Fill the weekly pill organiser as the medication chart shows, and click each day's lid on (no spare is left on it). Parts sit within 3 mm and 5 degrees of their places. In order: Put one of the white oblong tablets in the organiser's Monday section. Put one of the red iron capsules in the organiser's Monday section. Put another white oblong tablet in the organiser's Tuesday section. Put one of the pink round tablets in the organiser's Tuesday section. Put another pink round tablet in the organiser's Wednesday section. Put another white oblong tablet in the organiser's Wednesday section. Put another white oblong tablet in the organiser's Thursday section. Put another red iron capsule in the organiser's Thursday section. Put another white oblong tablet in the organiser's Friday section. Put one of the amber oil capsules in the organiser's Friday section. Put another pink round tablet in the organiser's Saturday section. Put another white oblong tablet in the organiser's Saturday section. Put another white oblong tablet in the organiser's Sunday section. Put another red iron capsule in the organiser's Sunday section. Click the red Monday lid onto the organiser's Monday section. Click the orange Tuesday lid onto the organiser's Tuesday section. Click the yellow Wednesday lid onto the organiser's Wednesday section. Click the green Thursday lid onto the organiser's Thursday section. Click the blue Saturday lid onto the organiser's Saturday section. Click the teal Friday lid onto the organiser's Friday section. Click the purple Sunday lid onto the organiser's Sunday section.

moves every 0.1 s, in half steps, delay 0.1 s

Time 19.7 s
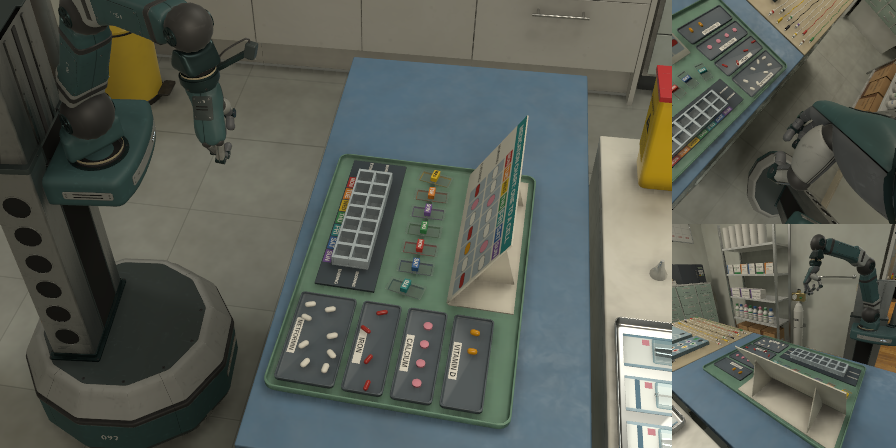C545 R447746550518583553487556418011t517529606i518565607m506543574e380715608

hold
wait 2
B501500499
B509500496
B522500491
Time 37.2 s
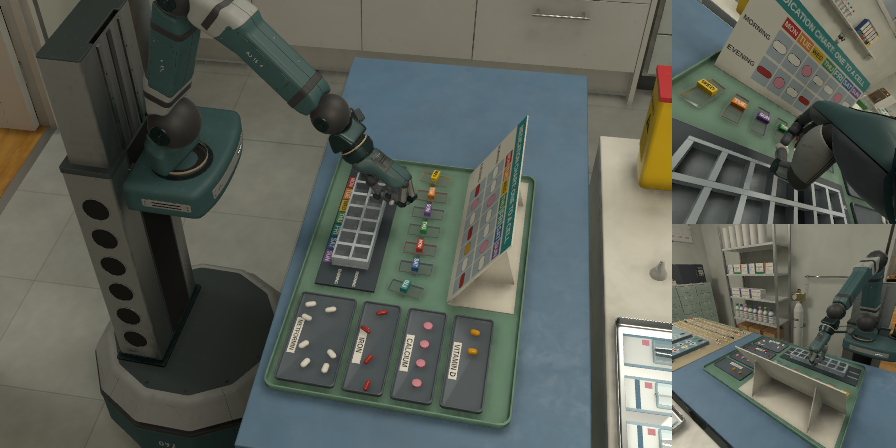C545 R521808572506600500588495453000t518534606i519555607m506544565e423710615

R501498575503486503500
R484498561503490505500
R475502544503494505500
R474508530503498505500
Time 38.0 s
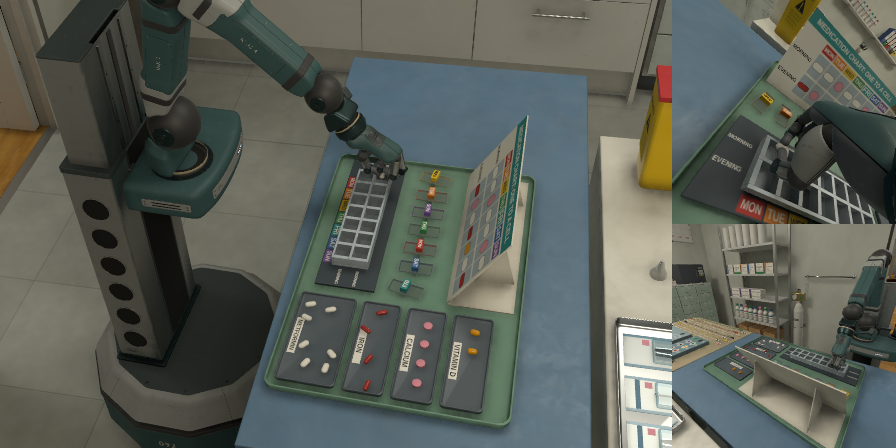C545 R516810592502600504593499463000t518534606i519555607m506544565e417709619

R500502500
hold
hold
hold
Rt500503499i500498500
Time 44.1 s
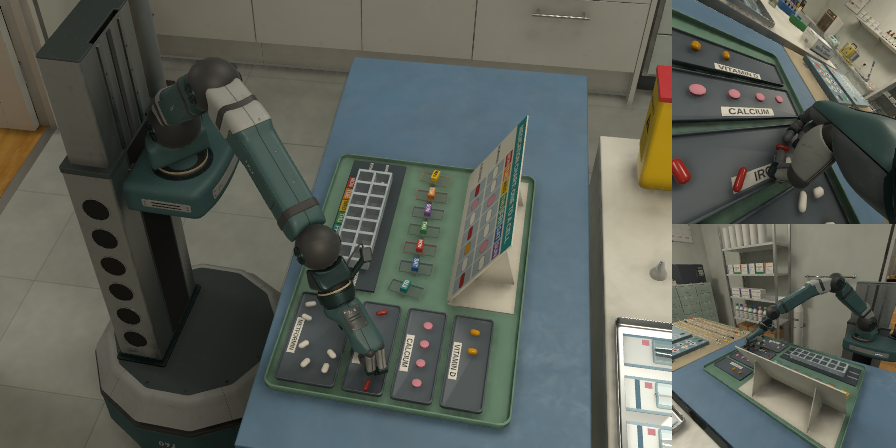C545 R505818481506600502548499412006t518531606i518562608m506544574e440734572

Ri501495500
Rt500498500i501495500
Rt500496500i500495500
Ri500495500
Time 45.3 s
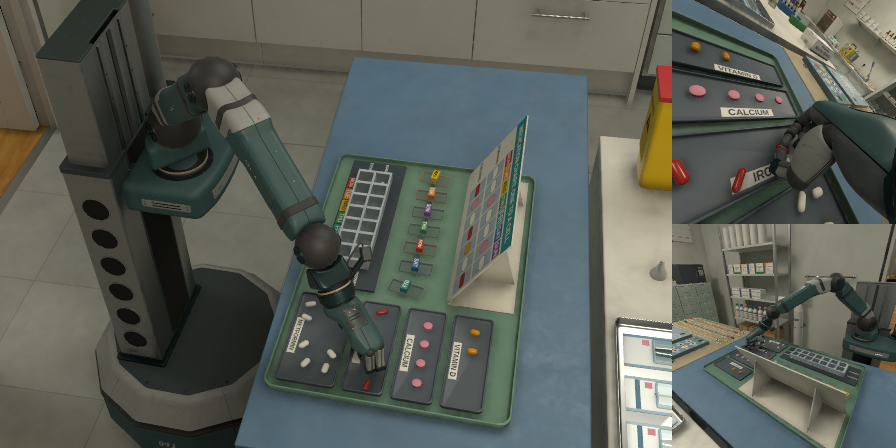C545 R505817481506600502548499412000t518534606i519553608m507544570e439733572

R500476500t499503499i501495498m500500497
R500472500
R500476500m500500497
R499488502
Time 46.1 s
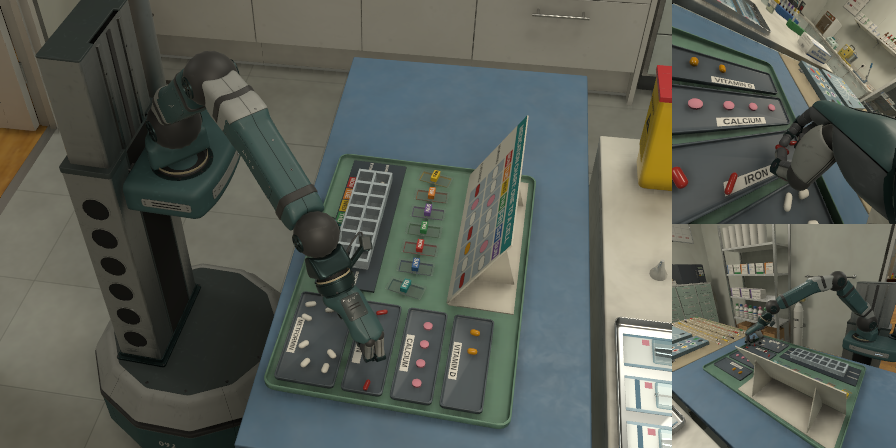C545 R505811481506600502548499412000t518534606i519552608m507544565e438732574

R475492526512506505500
R466488542515508505500
R464488554515508505500
R462490571515504505500
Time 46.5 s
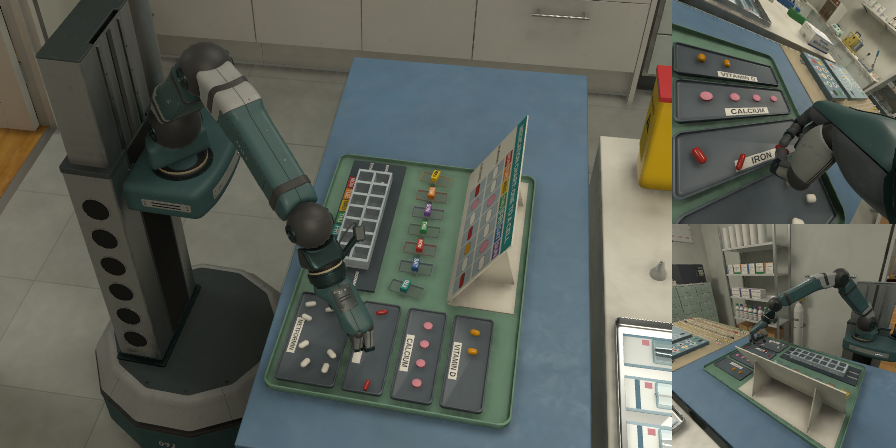C545 R499809489504599511544508411000t518534606i519552608m507544565e435727578

R465492583512502505500
R468494594507496504500
R472498603503494503500
R476500607500490500500
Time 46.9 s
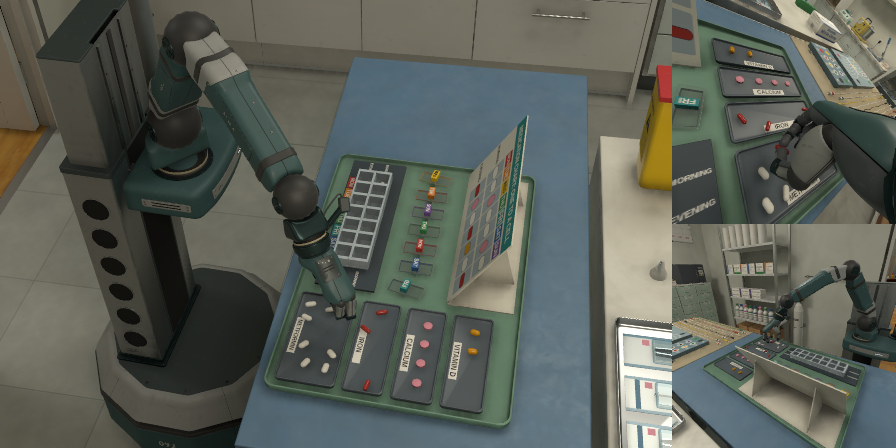C545 R492808506501599516545514412000t518534606i519552608m507544565e430720587

R482502609497488500500
R484502610497486500500
R485502609497484500500
R485502609496484499500
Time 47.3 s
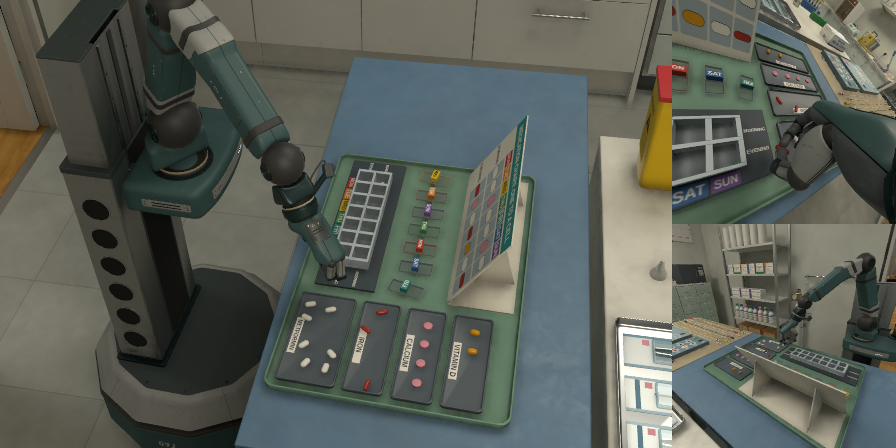C545 R487808532500599513554511416000t518534606i519552608m507544565e419711606

R486504610496482499500
R486504610496480499500
R488502611497480497500
R491502611497478497500
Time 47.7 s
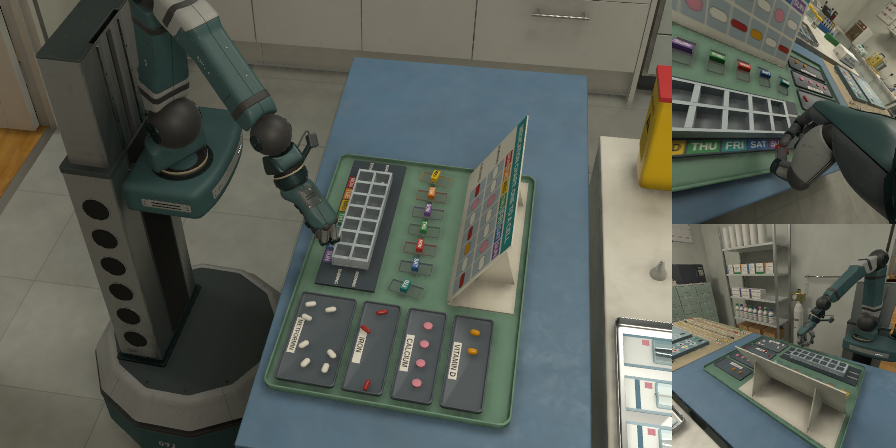C545 R484809551500600510564507423000t518534606i519552608m507544565e411709617

R498502612497474497500
R509500611497470497500
R523498608497468497500
R541496596498468499500
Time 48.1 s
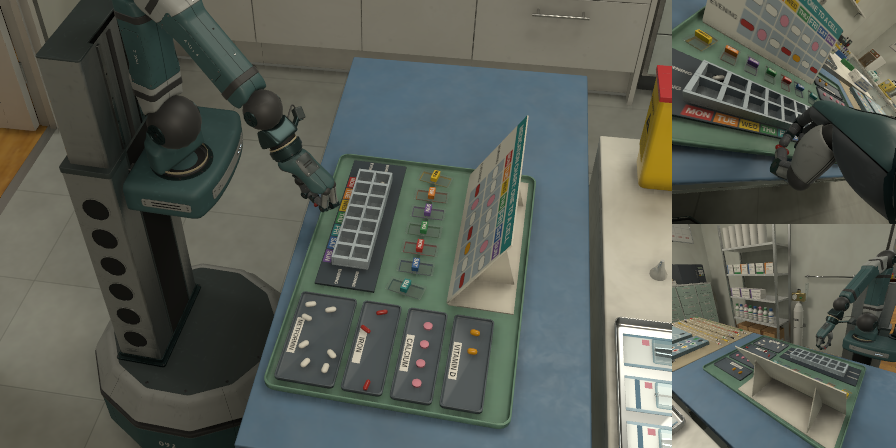C545 R484809576501600506579503439000t518534606i519552608m507544565e396709629

R558496582498468499500
R571494562500474497500
R573494547500480497500
R569492536500484497500
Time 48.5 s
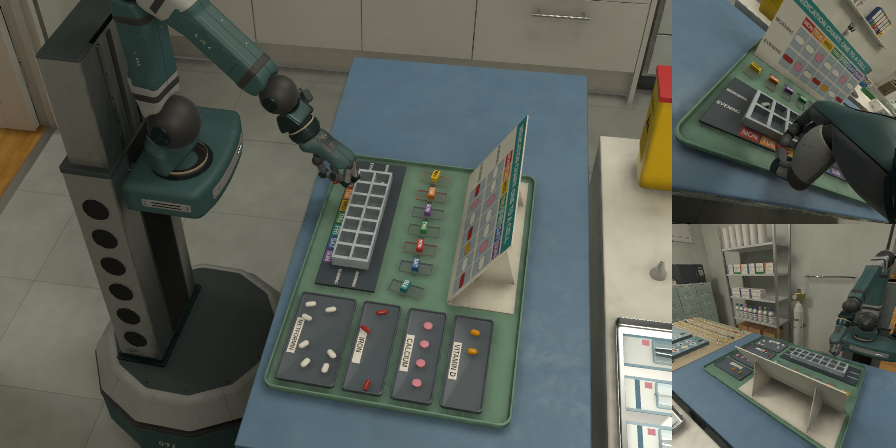C545 R496808589501600505589501455000t518534606i519552608m507544565e400708625

R560494528500486497500
R547502522498490499500
R535512517500492500500
R521516513
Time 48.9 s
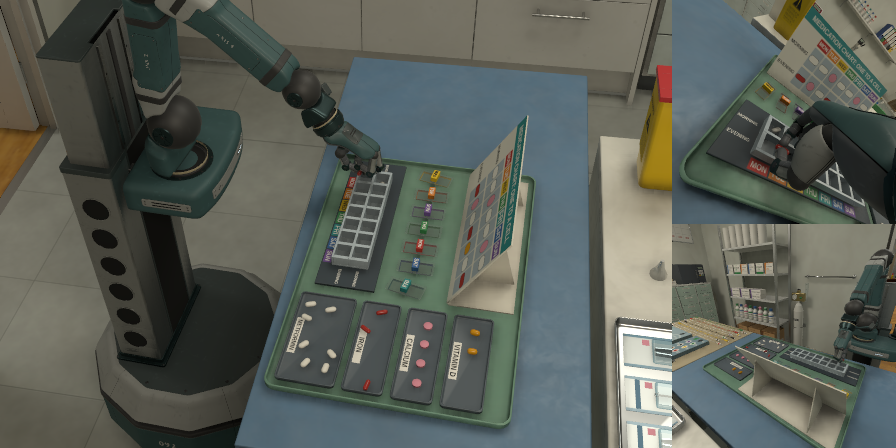C545 R506808593501600504593500462000t518534606i519552608m507544565e406708623

R510516506
R503510503500500497500
hold
hold
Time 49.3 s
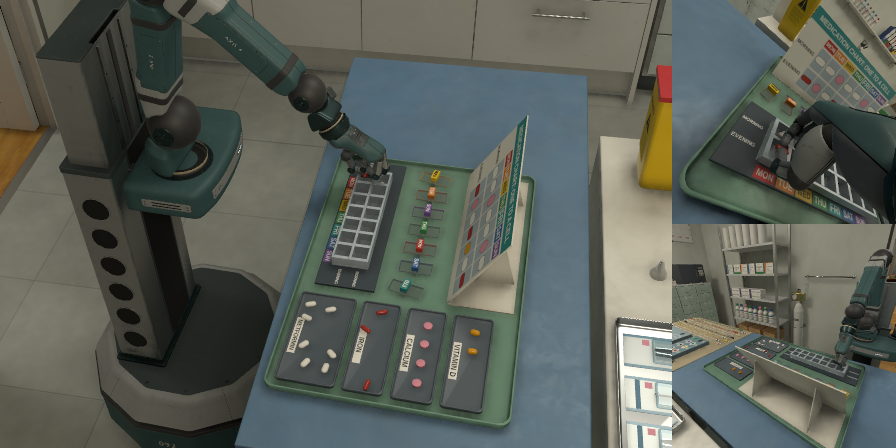C545 R508811594502600504593500463000t518534606i519552608m507544565e410708621

hold
hold
Rt500501499i500498498
Rt501500500i500499500
Rt500498500i500502500
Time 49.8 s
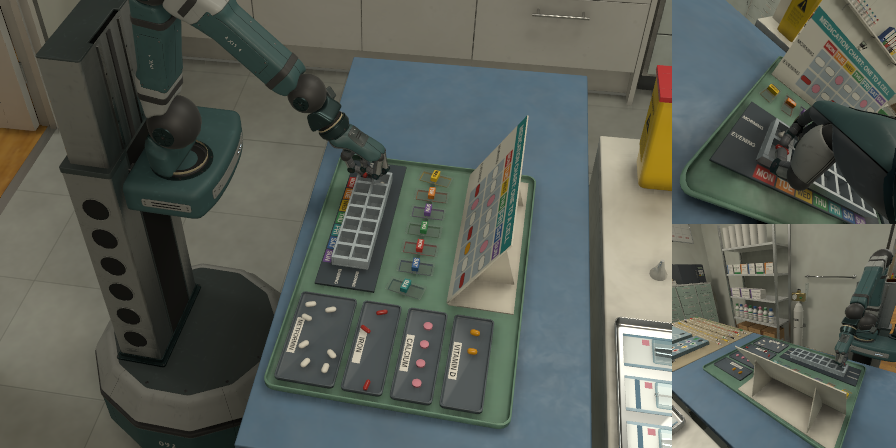C545 R508811594502600504593500463000t518534606i519553608m507544565e410708621

Rt500495501i500504500
Rt499490500i499513499m500500502
Rt499494501m500500505
Rt500499500i499508500m500500506
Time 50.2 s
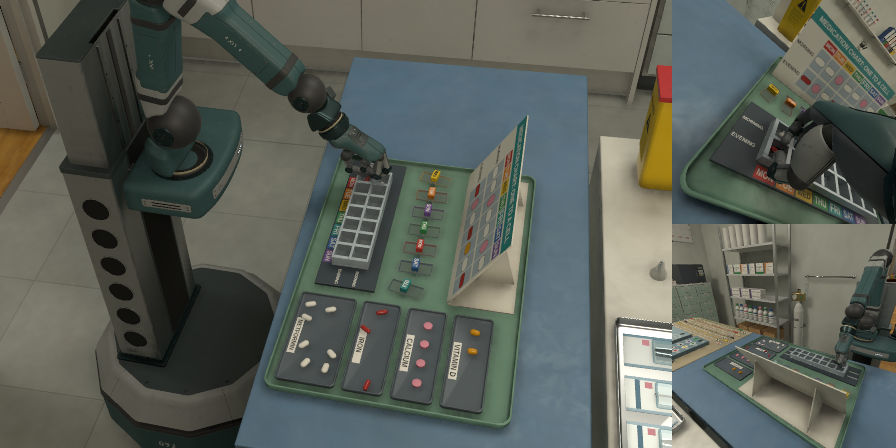C545 R508811594502600504593500463010t518528607i519560608m507544566e410708621

Ri499502500m500500506
Rt500503499m499500504
Rm499500503
R498492496
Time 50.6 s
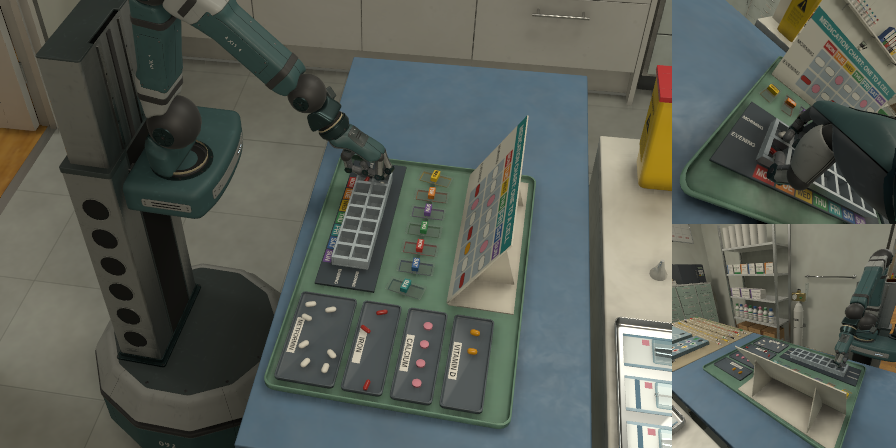C545 R508811594502600504593500463010t517529607i517565608m506543573e410708621

R497480492500502500500m500500501
R493474478499504502500
R486482458499510502500
R482492439499514502500
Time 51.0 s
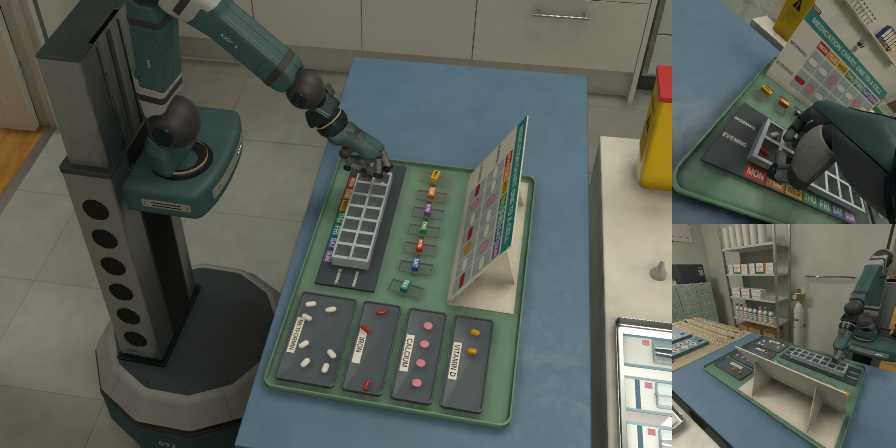C545 R507807591502600504592500461010t517530606i517565608m506543574e408708622

R476498424497516500500
R473502413496518502500
R471504403496520502500
R467506397496522502500
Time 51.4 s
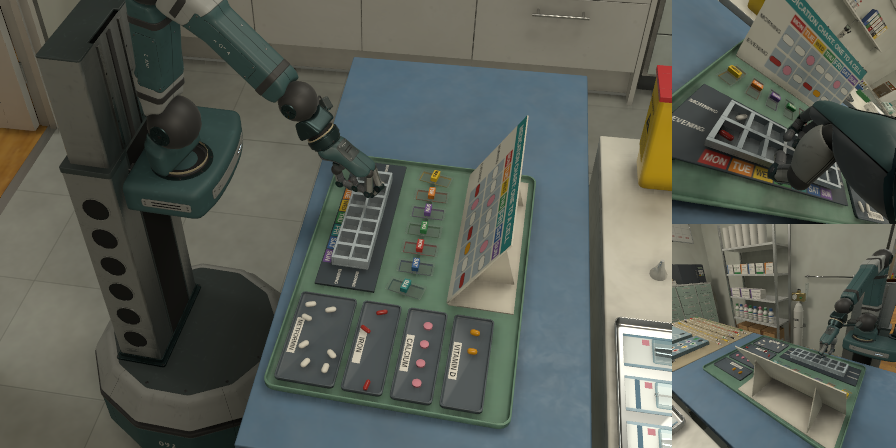C545 R502807575501600502586500450010t517530606i517565608m506543574e408708622

R466506393496522502500
R466506393496520502500
R464506392495520503500
R464506392495518503500
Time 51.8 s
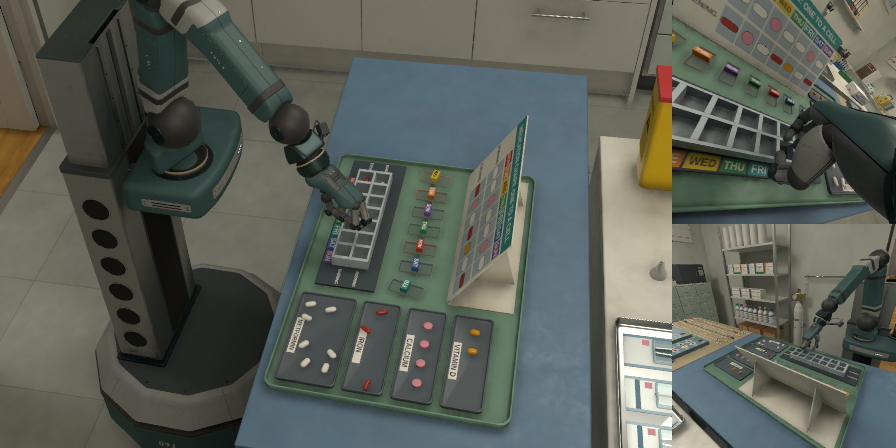C545 R495808551500600499577500436010t517530606i517565608m506543574e414709616

R464504395495518503500
R464504395495516503500
R463506393495516503500
R464506395496516502500
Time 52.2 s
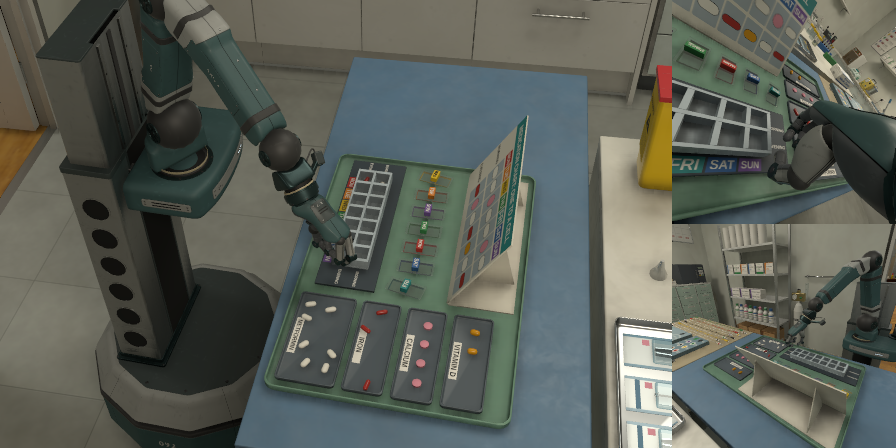C545 R488809530498600497568499427010t517530606i517565608m506543574e419711607

R466504399496514502500
R466504402495512503500
R470504410496510505500
R472504420497508503500
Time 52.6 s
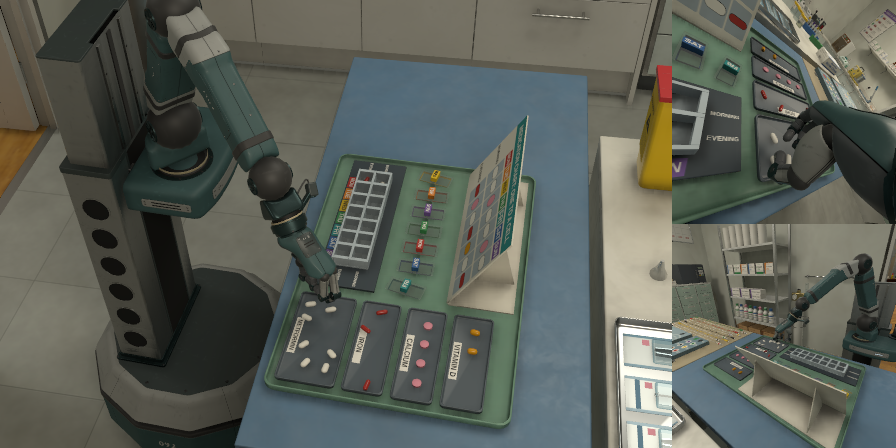C545 R482810510495600495561499421010t517530606i517565608m506543574e422714597

R475504428496508502500
R477504438496506502500
R481504446499506502500
R486502456499504502500
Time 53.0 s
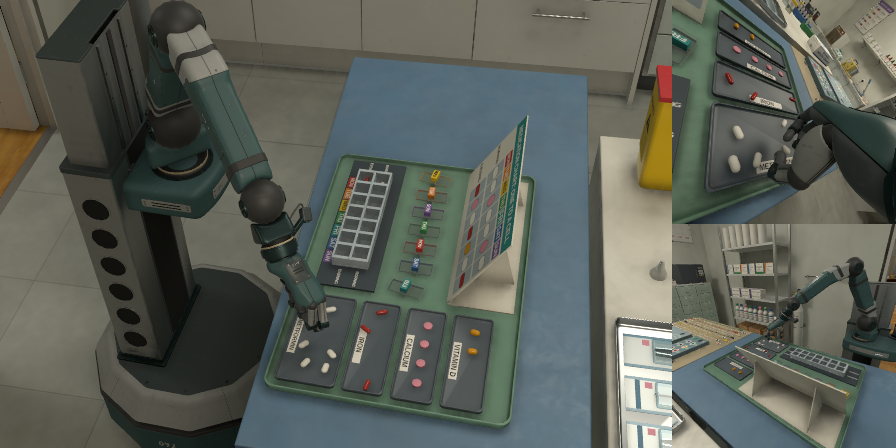C545 R477811496494600494557499418010t517530606i517565608m506543574e424717589

R486500464
R491500477499502502500
R496500489
hold
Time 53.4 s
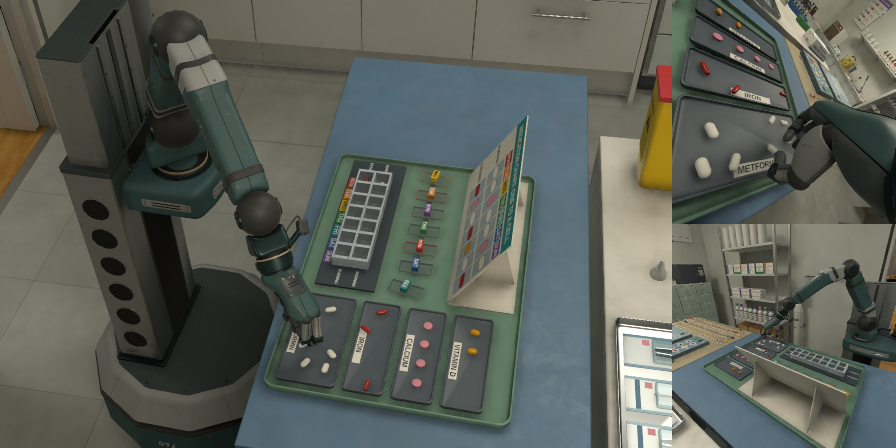C545 R476811491493600494556499417010t517530606i517565608m506543574e424719586

hold
hold
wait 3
R503508497497496503500
R505516494496492505500
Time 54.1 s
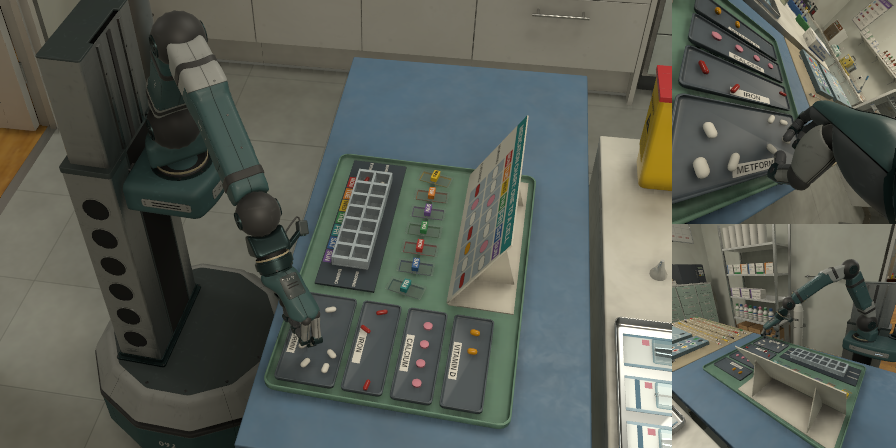C545 R476811491493599493556499417010t517530606i517565608m506543574e424719586

R507524492496492505500
R507526492496492505500
R504524495497494503500
R503518497
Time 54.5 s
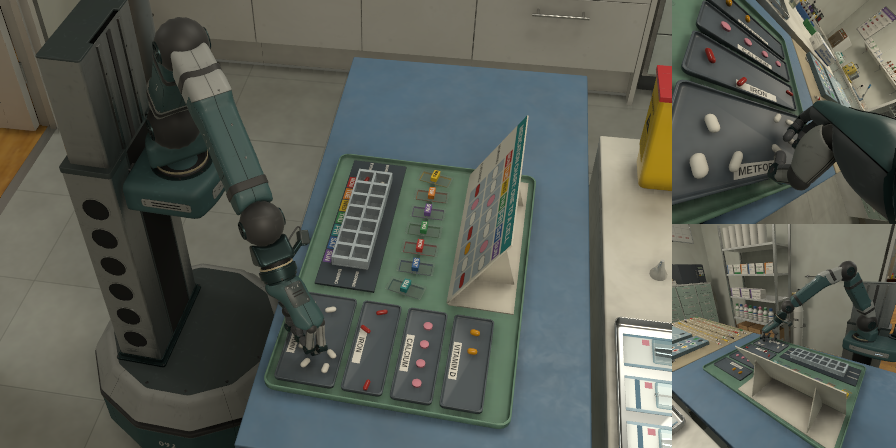C545 R477816489490599490561498421010t517530606i517565608m506543574e426720584

R501510498
hold
hold
Rt500504500i500495500
hold
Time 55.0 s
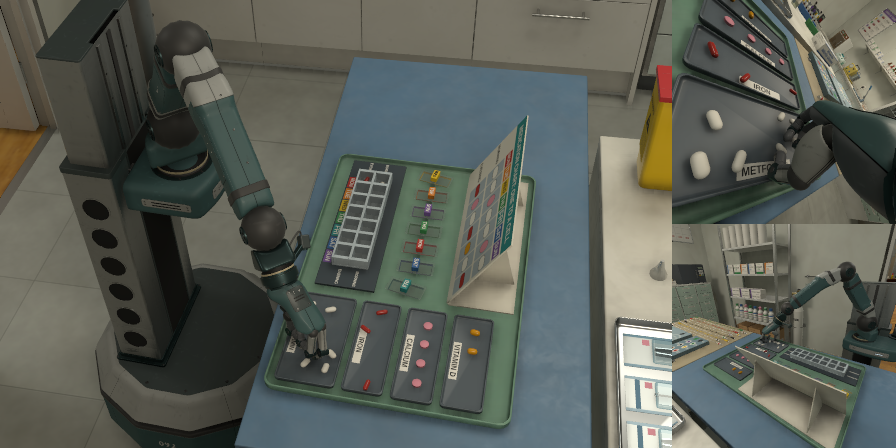C545 R477818489489599490562498421009t517530606i518564608m506543574e427721582

Rt500504500
Ri500495500
Rt500502500i500495500
hold
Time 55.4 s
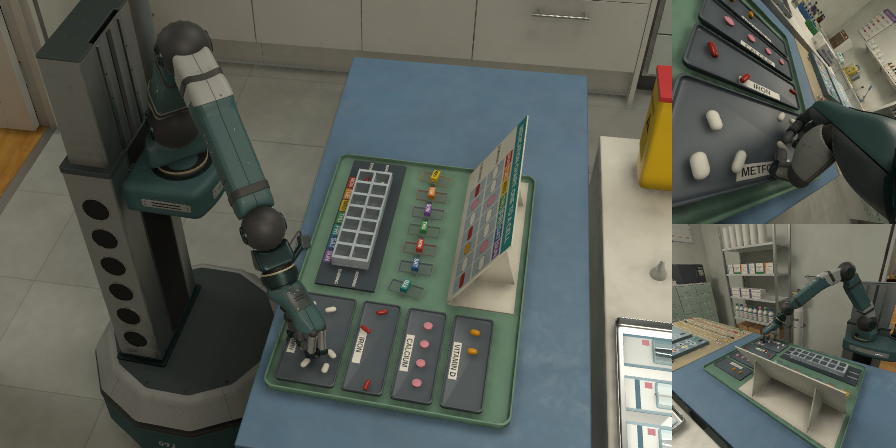C545 R477818489490599490562498421003t517534606i518560608m506543574e427721582

Rt500502500i500495500
Rt500498500i500499500
Rt501500499i501498499m500500499
R499502502t501502498i501497498m500500497
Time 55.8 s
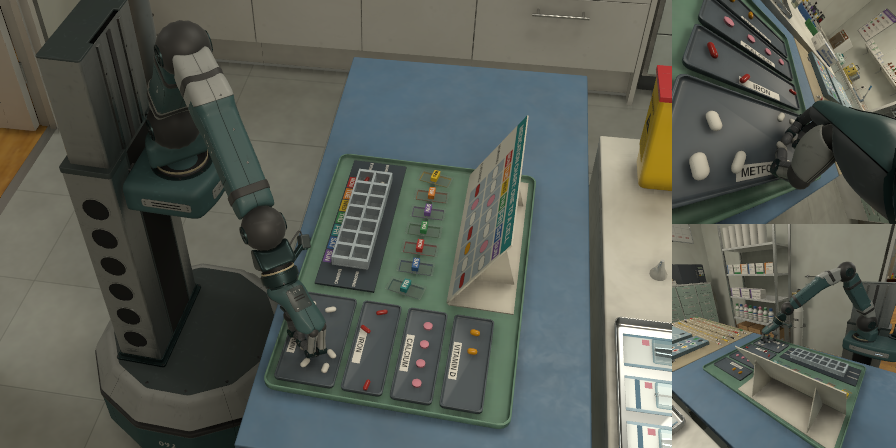C545 R477818489490599490562498421002t517534606i518557608m506543574e427721582

R499500502i501496498
R500494500t500503499m500500497
R500488500m500500497
R500482500m500500497
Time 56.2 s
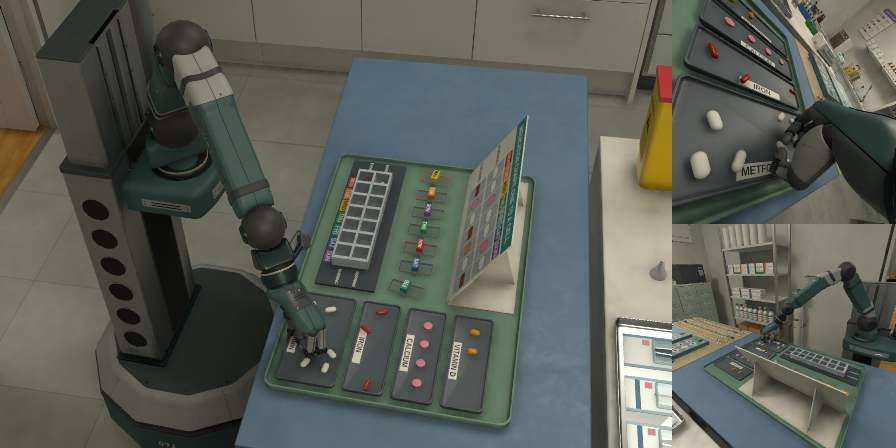C545 R477817489489599490562498421001t518534606i519556607m506543570e426721583

R500478500m500500497
R500474500t500504498i500497499m500500497
R500472500t500502499i500498500
R500480500i500499500m500501499
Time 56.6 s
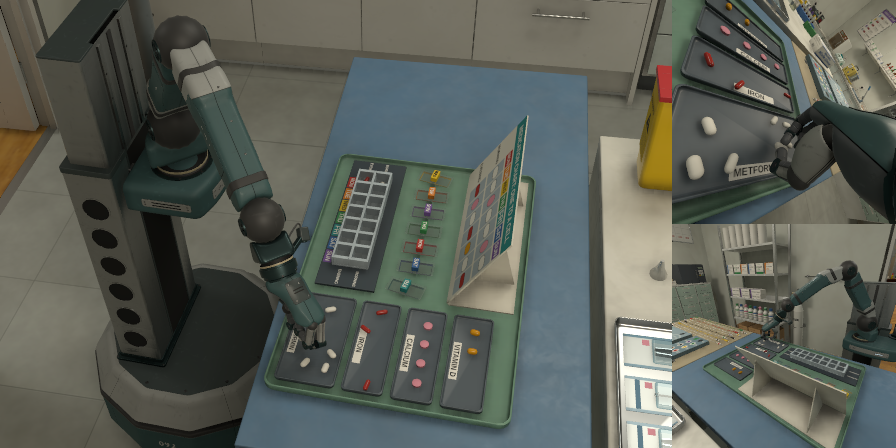C545 R477813489490599490562498421000t518535606i519555607m506543567e426720584

Rm500501501
hold
hold
R516498509501498498500
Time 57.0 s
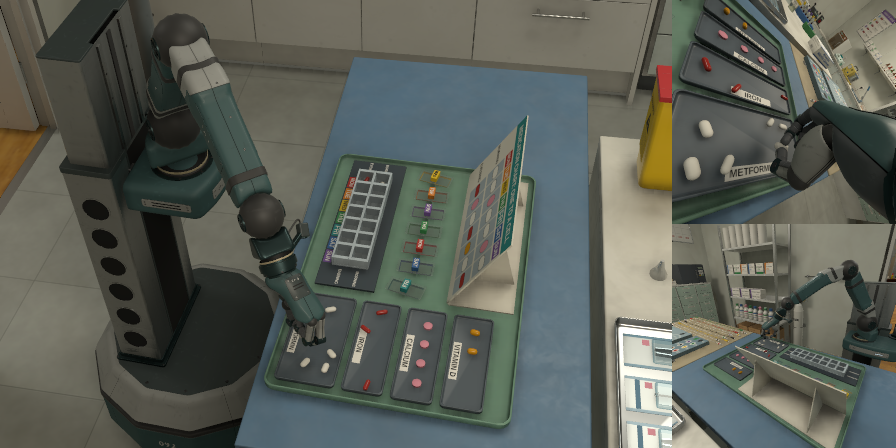C545 R477811489490599490562498421000t518535606i519556608m506544567e425719585

R535498520504498498500
R548498534505496497500
R556498546505494497500
R562496562504488498500
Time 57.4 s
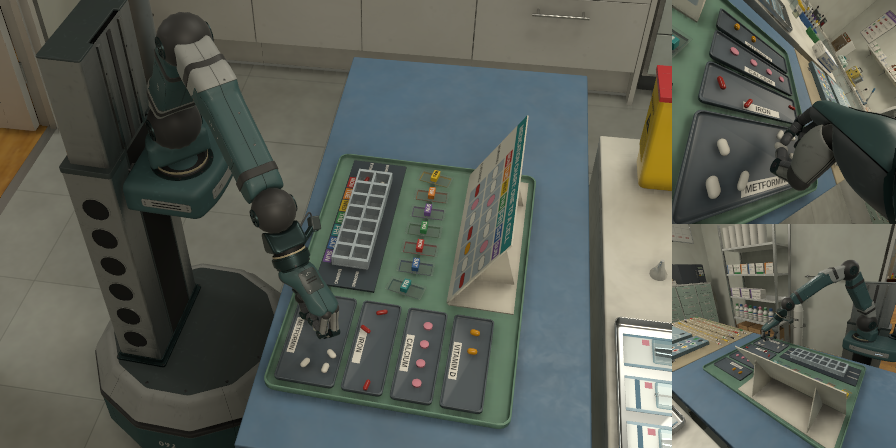C545 R486810495492599493564500423000t518535606i519556608m506544567e428719587

R566496576504484501500
R564496588502480501500
R560498595502478501500
R558498601499474502500t500503499i500498499
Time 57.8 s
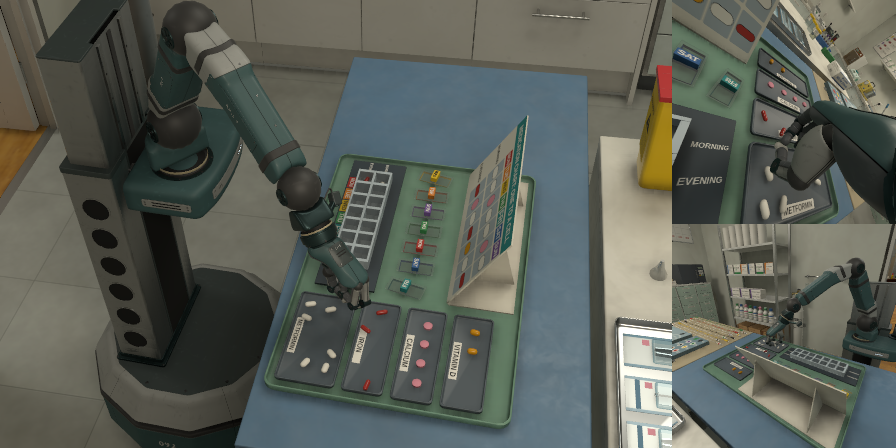C545 R497810510492599493573501431000t518535606i519556608m506544567e429717592

R557498605497472503500i500497499
R554498605497472503500m500500499
R554500605497472503500t501504498
R554500605497470503500m500500498
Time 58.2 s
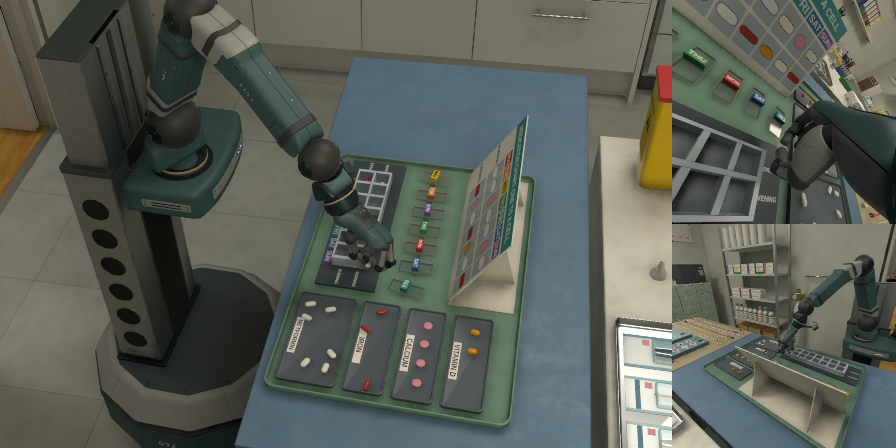C545 R508809531491599489585501447000t517535606i519555608m506544567e429714601

R554500605497470503500
R553498607497470500500
R549498609497472500500
R542496608500474500500
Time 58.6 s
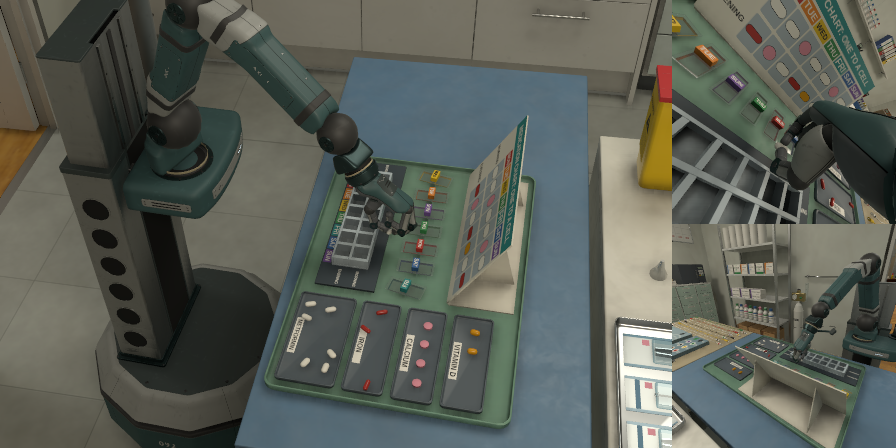C545 R519809553493598484594502467000t518535606i519555608m506544565e429713607

R530496603500478500500
R511496594501484498500
R492496583505492497500
R472494563508500497500
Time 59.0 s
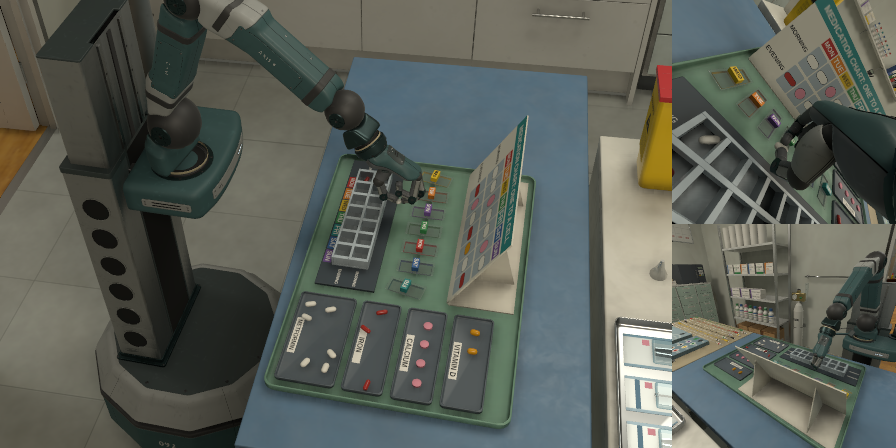C545 R522808575496599484598501481000t518535606i519555608m506544565e425711614

R461494545508506497500
R462502531507508498500
R470510522507506498500t500503499i500498499m500500501
R481516513
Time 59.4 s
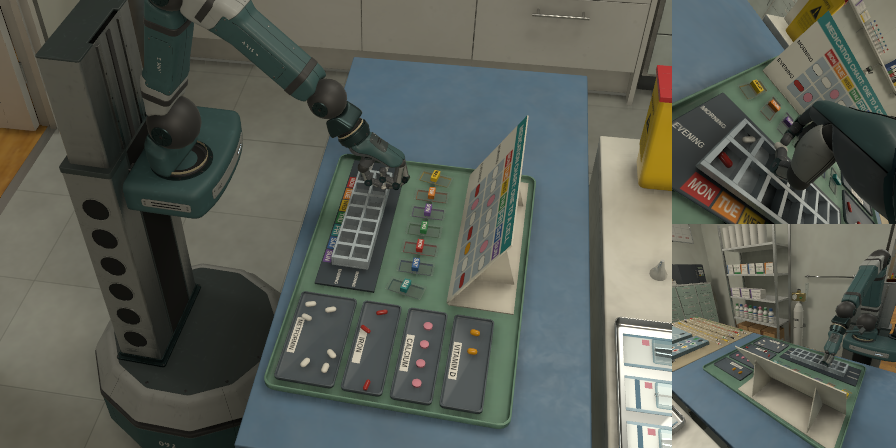C545 R515809582498599489597500477000t518535606i519555608m506544565e418709618

R490518505503502500500m500500502
hold
R500504500
hold
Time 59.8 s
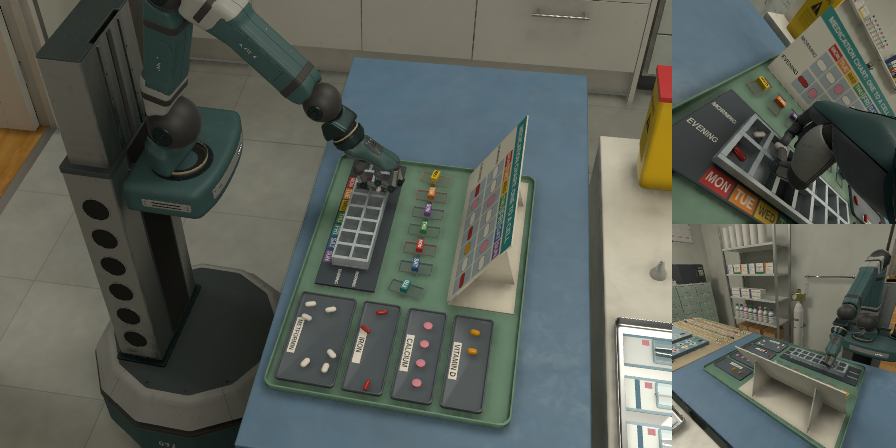C545 R514811583498599490597500476000t518535607i519555608m506544567e418709618

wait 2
Rt500501499i500499500
Rt500500499i500499500
Rt500498500i500502500
Rt500496500i499505500
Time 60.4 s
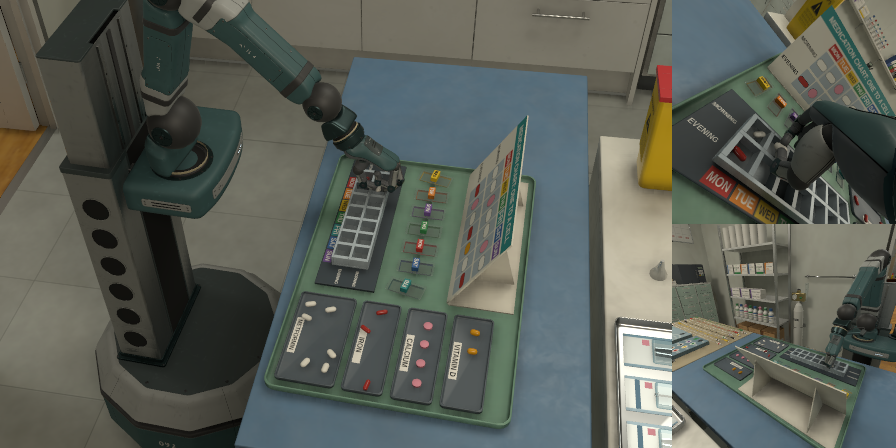C545 R514811583498599490597500476001t518534606i519556608m506544567e418709618

Rt499490500i498512499m500500502
Rt500493500i499510500m500499503
Rt500496500m500499504
Rm500500505
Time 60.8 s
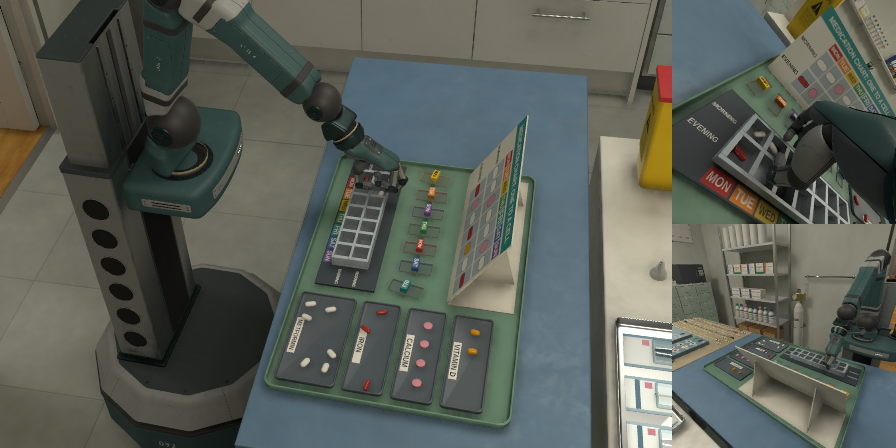C545 R514811583498599490597500476014t517526606i517566608m506544569e418709618

Rt500501500m500500504
hold
R501492496500500500500
R502480491500502500500m500500501
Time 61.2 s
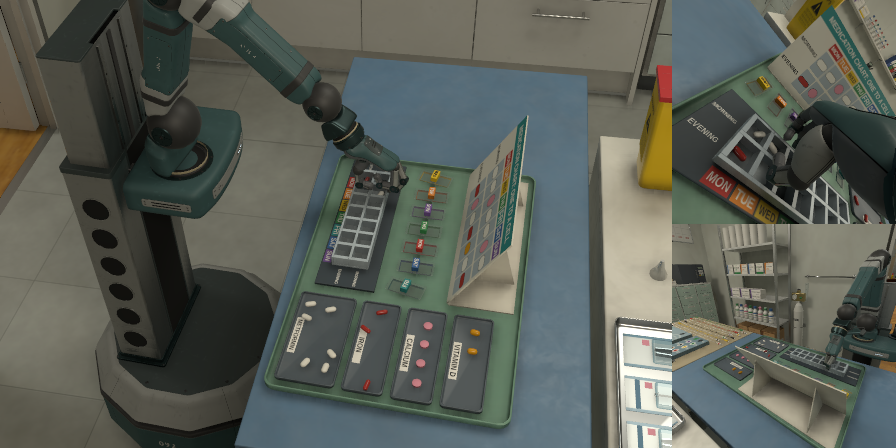C545 R514811583498599490597500476014t517527607i518567608m506543574e418709618

R504474477501506498500
R508480457501512498500
R513492437504518498500
R516502421504522498500
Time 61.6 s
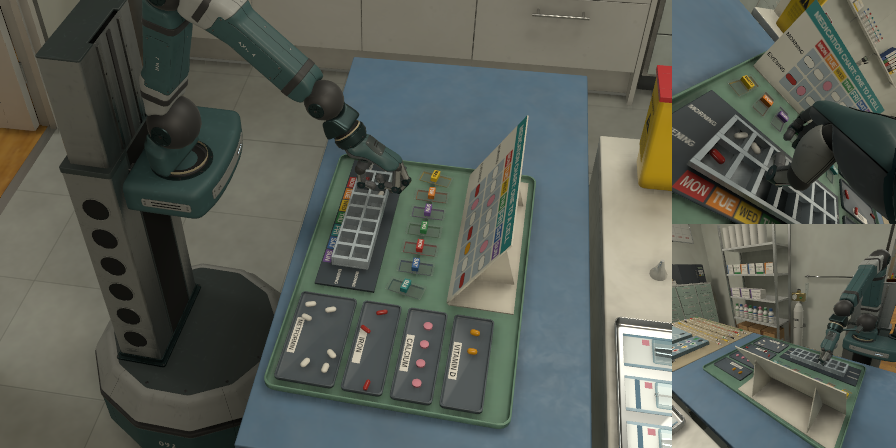C545 R515807576498600491595499470013t517527607i518567608m506543574e418709618

R518506409504522498500
R517506401503524497500
R517506395504524495500
R517506393504524495500
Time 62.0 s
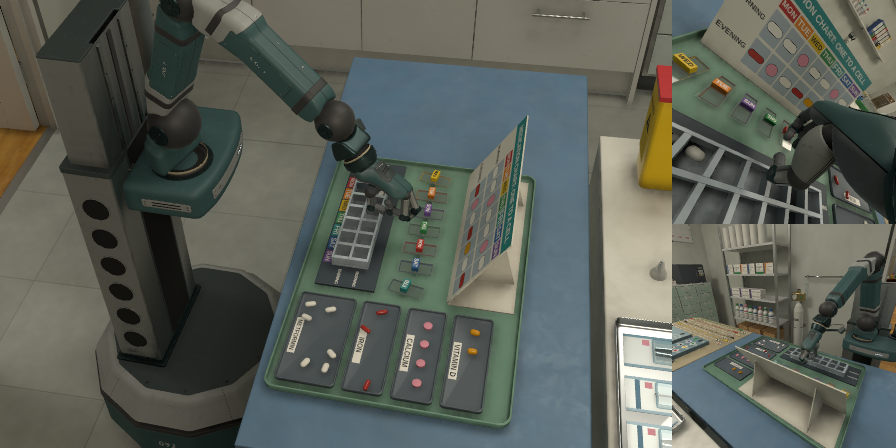C545 R520808555498600496588500452013t517527607i518567608m506543574e428712609

R518506391504524495500
R517506393504522495500
R518506394502522494500
R518506397502520494500
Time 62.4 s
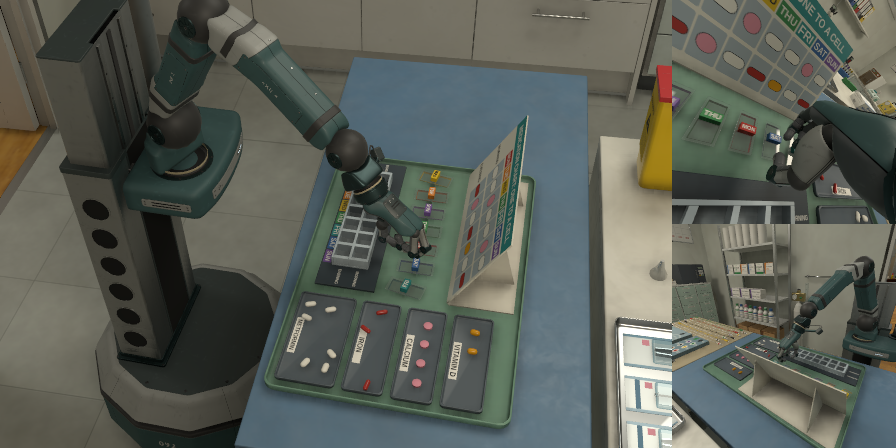C545 R524809533501600499578499438013t517527607i518567608m506543574e437718598

R516506402501518496500
R513506408501516496500
R513504418501514496500
R512504428503512497500
